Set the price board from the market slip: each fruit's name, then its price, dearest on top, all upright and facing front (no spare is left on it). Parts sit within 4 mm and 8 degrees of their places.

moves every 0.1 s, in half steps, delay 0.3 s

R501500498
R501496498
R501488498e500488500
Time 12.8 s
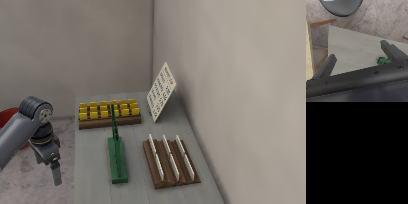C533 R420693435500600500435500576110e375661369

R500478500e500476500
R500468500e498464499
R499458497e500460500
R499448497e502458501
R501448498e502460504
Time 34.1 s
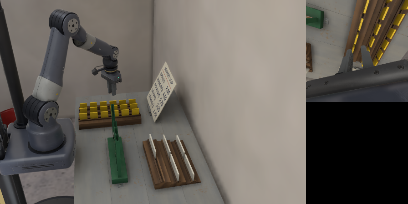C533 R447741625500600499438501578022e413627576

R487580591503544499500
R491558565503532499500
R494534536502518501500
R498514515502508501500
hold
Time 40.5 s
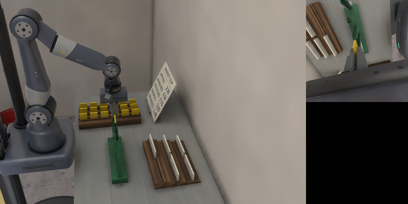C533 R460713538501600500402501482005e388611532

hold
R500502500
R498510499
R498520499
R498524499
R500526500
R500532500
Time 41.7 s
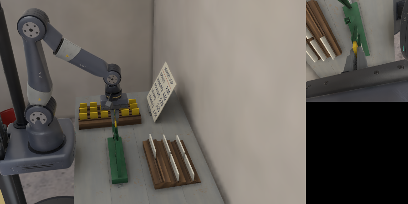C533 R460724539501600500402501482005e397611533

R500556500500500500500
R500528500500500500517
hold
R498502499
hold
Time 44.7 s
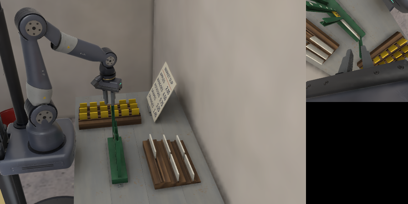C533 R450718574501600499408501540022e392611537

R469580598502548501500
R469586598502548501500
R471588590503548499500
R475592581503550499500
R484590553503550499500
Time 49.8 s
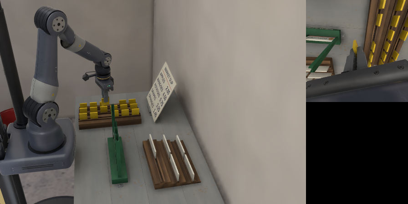C533 R444726590501600501436499577005e398612545

R532466389498440499500
R534484385498438499500
R534496385498438499500
R534500385498438499500
R534502385498440499500
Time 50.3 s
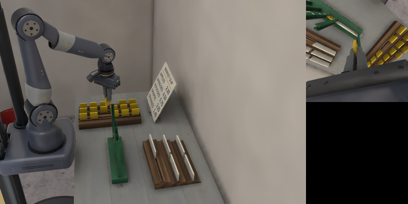C533 R452713562500600501406500533005e386610532

R534502390497450498500
R531502399497464498500
R521500426497480501500
R513500459497492501500
R509500482
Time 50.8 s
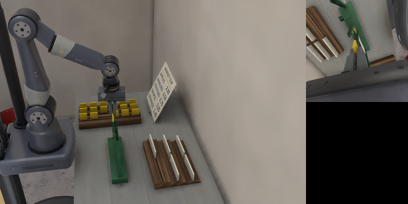C533 R460713535501600501401501488005e388611531

hold
hold
hold
hold
hold
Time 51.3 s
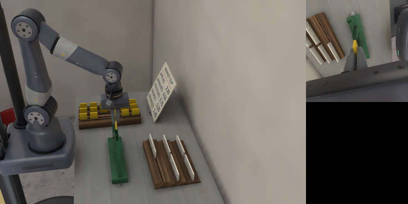C533 R462713527501600500402500482005e390611531

R500502500
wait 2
R500500500
hold
R500502500
R499510502
R499520502
R500524500
R500526500
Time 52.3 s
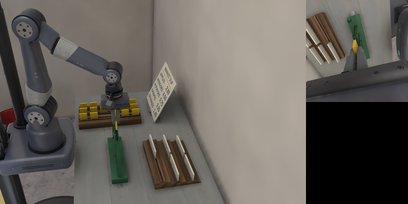C533 R462714527501600500402501482005e391611531

R498532499
R498540499
R500554500
R500570500
R501580498
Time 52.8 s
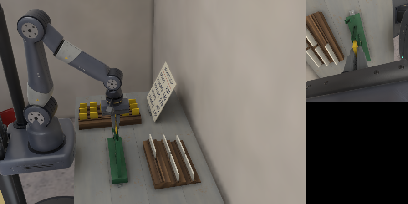C533 R462723527500600500402500482005e396611531

R498580499
R498556499
R500528500500500500517
R498508499
hold
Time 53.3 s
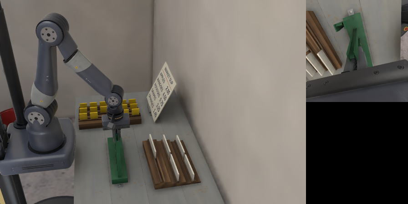C533 R462742528501600500402501482005e413615530

hold
hold
hold
hold
hold
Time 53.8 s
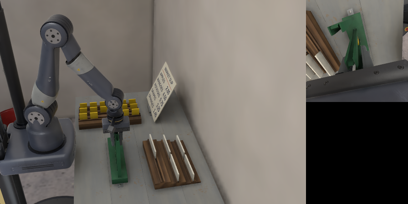C533 R462743527500600500402500482022e414615530

hold
R500490500
R500474500
R500444500
R500420500
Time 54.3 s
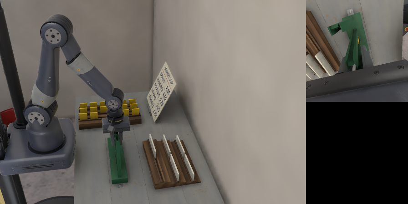C533 R462741528500600500402500482022e413615530

R500408504500502500500
R499412513500508500500
R500438542500520500500
R502466574500536500500
R504488598502546501500
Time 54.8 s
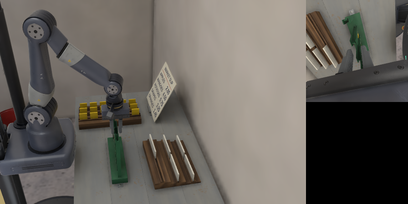C533 R462722529501600500401501485022e396611531

R502498609502552501500
R502502613502554501500
R502504616501556498500
R501514618501556498500
R501528615502556501500
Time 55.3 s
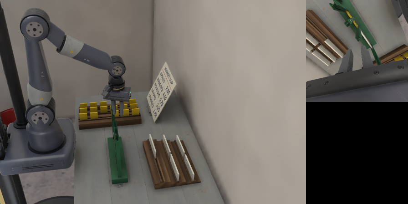C533 R463717558500600500405501531022e396611535

R502552609502552501500
R503572607503550499500
R502584604503550499500
R501586599503550499500
R502588602503550499500
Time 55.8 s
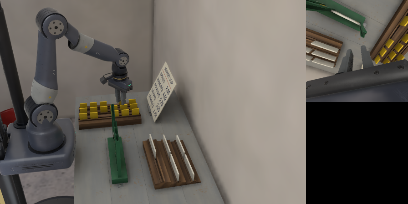C533 R463730588501600499431501573022e409615548

R503584600503548499500
R500582596502546501500
R500578589502544501500
R501558564501532498500
R502534536501518498500
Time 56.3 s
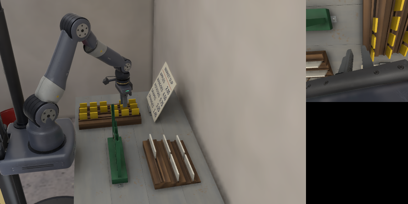C533 R464752615500600500470500595022e424630572

R501514514503508499500
hold
hold
hold
hold
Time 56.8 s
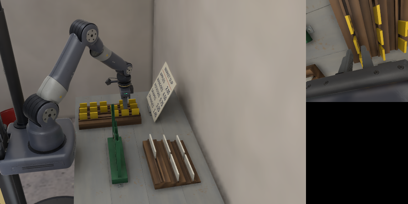C533 R464759623500600500482500598022e427637580

hold
R498498496
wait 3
R499514497
R499530497
R499538497
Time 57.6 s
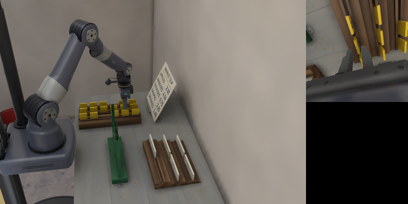C533 R464759622501600500482500598022e427637580

R498536499
R498528499
R499516497
R501506498
hold
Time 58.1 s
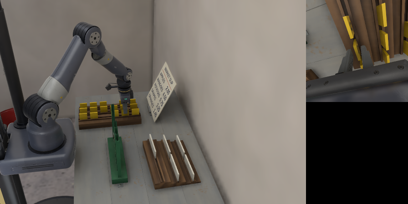C533 R464768622500600500482500598022e430642584

hold
R498498499500500500478
hold
hold
R499498497
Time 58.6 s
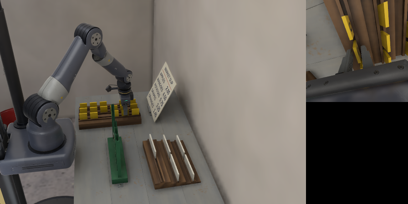C533 R464769622500600500482500598017e430642584

hold
hold
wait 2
R498488499
R499472497
R499442495
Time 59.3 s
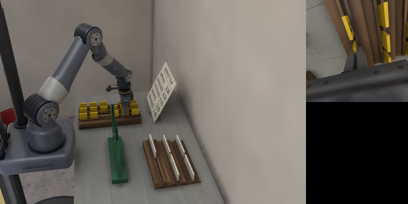C533 R464768622500600500482500598005e430642584

R498416487500496500500
R498402464500484500500
R501402437500474500500
R500404416500466500500
R500406404498460499500
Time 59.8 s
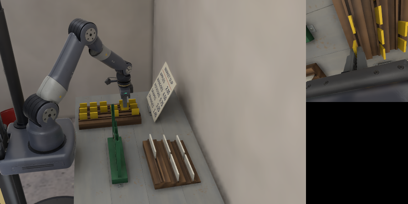C533 R464749617501600501474500597005e424632575

R499410401497458501500
R500412400497458501500
R501412398500458500500
R500418395500456500500
R500440388497454501500
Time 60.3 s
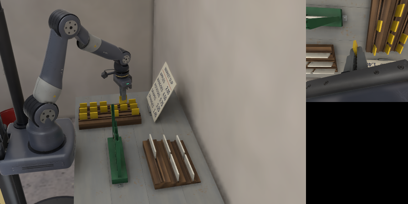C533 R464727594501600501444500583005e411617552

R500466383497452501500
R501484382497450501500
R501496382498450499500
R501500382498450499500
R501500382498450499500
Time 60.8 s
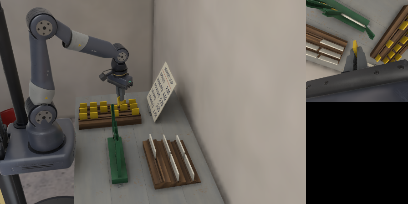C533 R464713565501600501414500551005e397611536

R501500379497448501500
R501502379497450501500
R502500384498452499500
R503500394498456499500
R502500424497468501500
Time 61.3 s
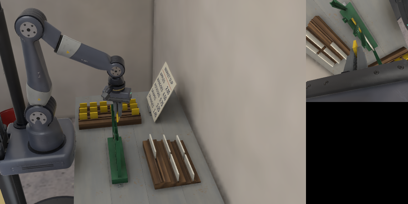C533 R464713533500600501400500507005e391611532

R502502454497482501500
R502502480498492499500
R501500494
hold
hold
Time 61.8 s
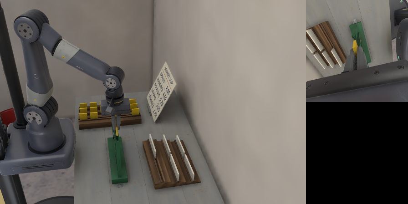C533 R464713516501600500402501482005e393611530

hold
hold
R500500500
R502502501
hold
R500500500
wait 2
R498510499
R498520499
R498524499
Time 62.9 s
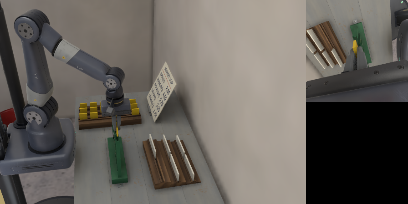C533 R464713516501600500402501483005e393611530

R500526500
R500532500
R500540500
R500554500
R500570500
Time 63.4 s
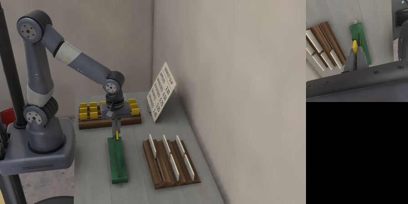C533 R464720516501600500402501483005e397611529

R501582498
R498580499
R498554499
R498526499500500500517
R500508500
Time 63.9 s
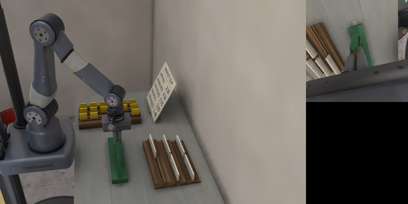C533 R464739516500600500402500483005e412615526

R500502500
hold
hold
hold
hold
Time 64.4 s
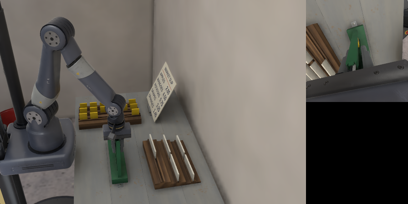C533 R464743516500600500402500483022e416616526

hold
hold
hold
hold
hold
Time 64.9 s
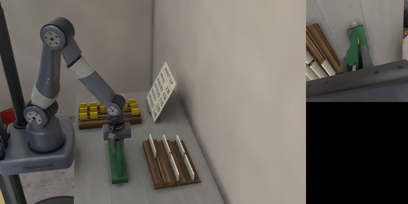C533 R464743516500600500402500483022e415616526

hold
hold
hold
R498490499
R498476499
R500450500
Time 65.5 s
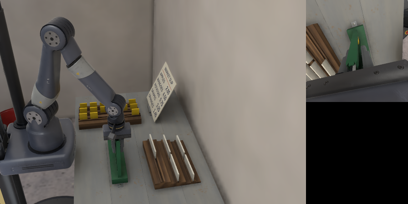C533 R464743516500600500402500483022e415616526

R500426500
R498412499
R501410498
R509436501
R524462503
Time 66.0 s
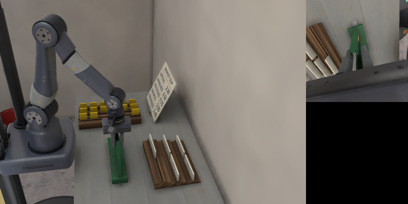C533 R464730516501600500402501483022e402612528

R556482508500498500500
R584498511
R599516513
R607530513
R604550514500498500500
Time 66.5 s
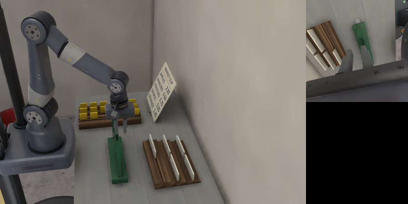C533 R475717518501600500402501482022e405613528

R599566513
R598578515
R593578512
R593582512501498498500
R595582513
